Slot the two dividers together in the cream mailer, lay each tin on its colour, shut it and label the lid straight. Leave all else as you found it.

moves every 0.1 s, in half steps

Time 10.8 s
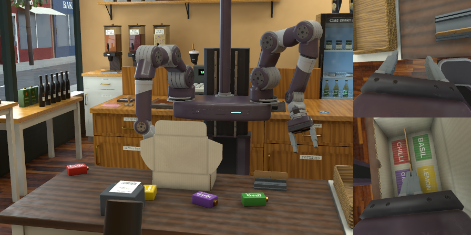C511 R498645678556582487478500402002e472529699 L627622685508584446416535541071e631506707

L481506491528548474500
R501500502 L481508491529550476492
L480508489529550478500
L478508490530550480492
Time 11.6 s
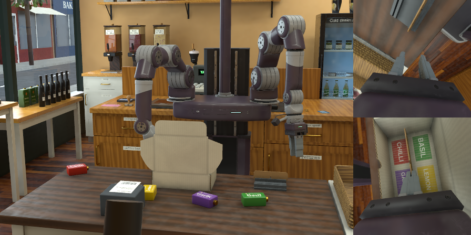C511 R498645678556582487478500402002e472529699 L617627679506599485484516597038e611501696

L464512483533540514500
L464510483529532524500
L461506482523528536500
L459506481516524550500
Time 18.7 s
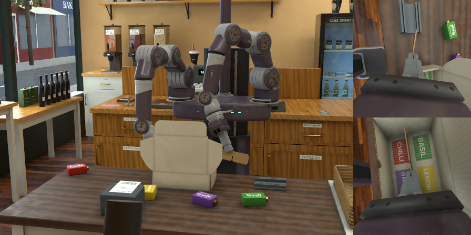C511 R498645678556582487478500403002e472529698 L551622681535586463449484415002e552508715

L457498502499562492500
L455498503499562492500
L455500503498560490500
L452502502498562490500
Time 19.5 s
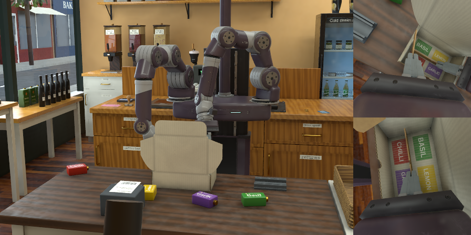C511 R498645678556582487478500403002e472529698 L529624682502582443400497493002e549511723

L453504504498552495500
L462504504498542495500
L473502503498530496500
L486500502500516500500
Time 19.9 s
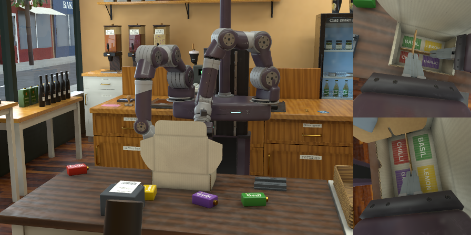C511 R498645678556582487478500403002e472528698 L521626682488582444402501522002e549513724

hold
hold
L503498501500500500500
hold
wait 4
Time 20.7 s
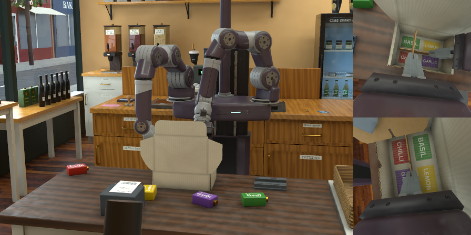C511 R498645678556582487478500403002e472528698 L521625682488582444403500522002e550512724

L504498498
hold
hold
hold
L476502495
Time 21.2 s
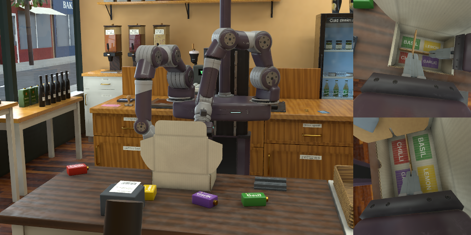C511 R498645678556582487478500403002e472528698 L521625682488582444403500522002e550512724

L451508489
L444512488
L449514490498502501500
L470522496
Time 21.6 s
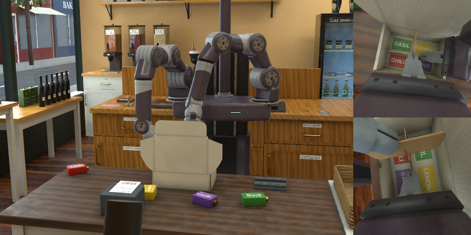C511 R498645678556582487478500403002e472528698 L510628679488582444403501522002e543517722

L490530502
L502530504
L502526505
L502522504
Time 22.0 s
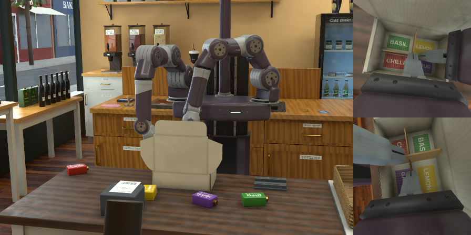C511 R498645678556582487478500403002e472528698 L509635679487582444403501523002e540523722

L503522501
L504524500
L503522501
L503520501
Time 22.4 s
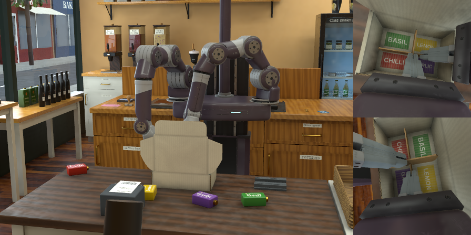C511 R498645678556582487478500403002e472528698 L508640680487581443403500523002e539528721

L504520500
L504516500
R501500502500500500515 L504516500
hold
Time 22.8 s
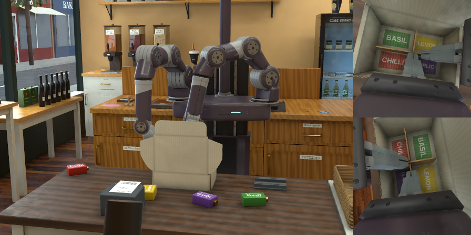C511 R498645678556582487478500403003e472529698 L508643679487582444403500523002e538531721

L505510502
R502498499
hold
L507510501
L511510500500500500514
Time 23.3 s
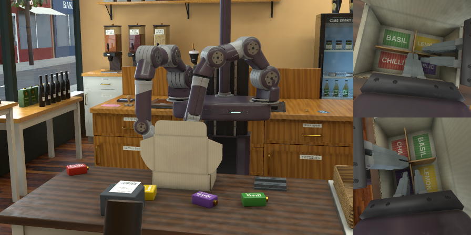C511 R498645678556582487478500403017e472529698 L509643679487582444403500523004e538531721

hold
hold
hold
hold
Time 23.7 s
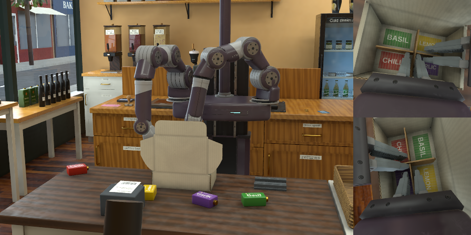C511 R498645678556582487478500403017e472529698 L509645679487582444403500523016e538532721

hold
hold
L503498501
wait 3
R503498501
R505498502
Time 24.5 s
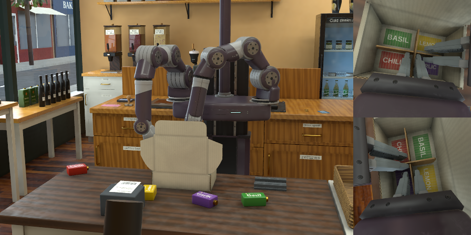C511 R498645678556582487478500403017e472529698 L510645679487582444403500523016e538532721

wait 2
R503498501
hold
R499486503 L502486504
R495464502 L504464509
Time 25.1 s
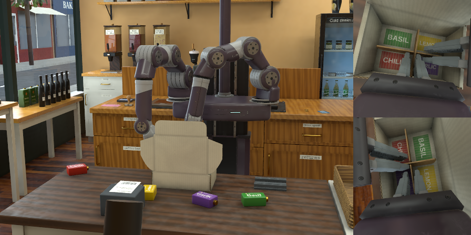C511 R498644678556582487478500403017e472528699 L510644679487582444403500523016e538531721

R489446505500500500505 L505444515500500500507
R485436507 L506432519
R485440507500500500504 L524436509506504495518
R489452505 L553454491517514488500
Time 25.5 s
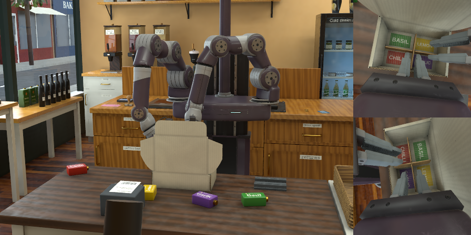C511 R495631679555582487477499403026e472516704 L512630682487583445403501525016e543518723

R495468502 L580472468526522484529
R500486500 L599490453533526485500
L607496445533528491512
L609498444530526499500
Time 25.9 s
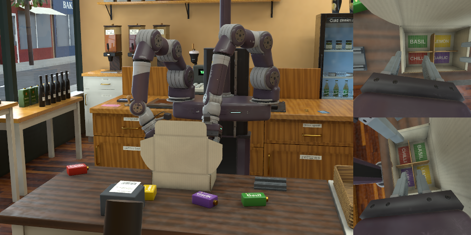C511 R494627679556582487477500403026e472513706 L531627673486594468410502543057e559508709

L606498439527528507511
L597502432519530513500
Re499500498 L585508420511534519511e588540447
L566512409502540523500
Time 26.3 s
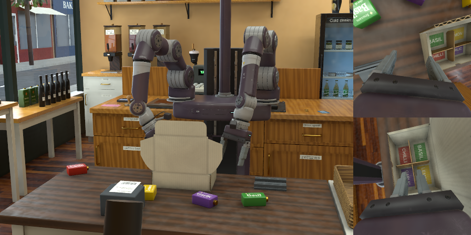C511 R494627679556582487477500403026e472513706 L549627660474596487421486560079e580512697

L551514400492546526500
L541516400484550527500
L534516406476552524500
L532514411471552522500
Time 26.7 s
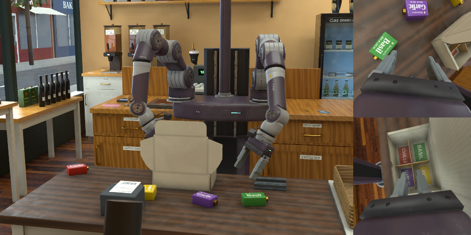C511 R494627679556582487477500403026e472513706 L560631636449586496457478588079e593528683

L526512422472548519500
L522510433472542515500
L518508448474534510500
L511506462479524507500
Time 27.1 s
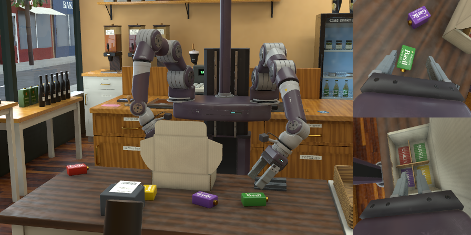C511 R494627679556582487477500403026e472513706 L566634621438578499491494599079e600544674

L505502478485514507500
L500500491
hold
hold
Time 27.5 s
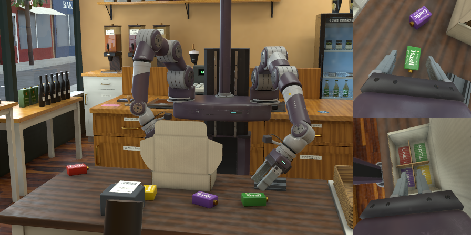C511 R494627679556582487477500403026e472513706 L567635617435576498497500600079e601548673

hold
hold
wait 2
R499498503 L499496503
hold
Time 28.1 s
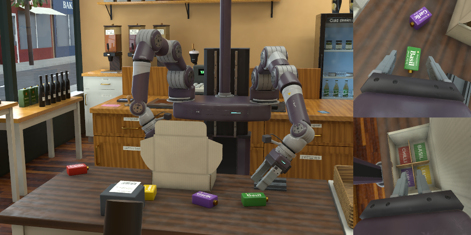C511 R494627679556582487477500403026e472513706 L566634617435576498497500600079e601547673

L498498501
hold
L499498503
hold
L496510506499500498496
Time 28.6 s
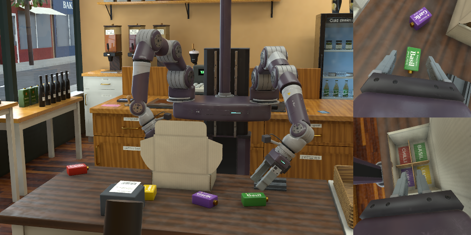C511 R494627679556582487477500403026e472513706 L566634617435576498497500600079e601547673

L491534513
L487546515500500500492
L484544509
L485540505499500498497
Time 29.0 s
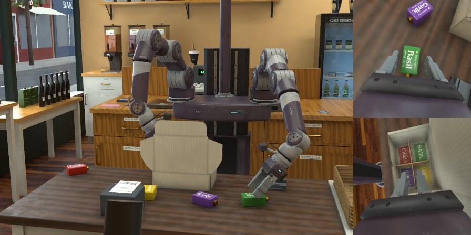C511 R494627679556582487477500403026e472513706 L564642620436577499497499600069e599553673

L486534504
L490522502498500501500
hold
L499500503
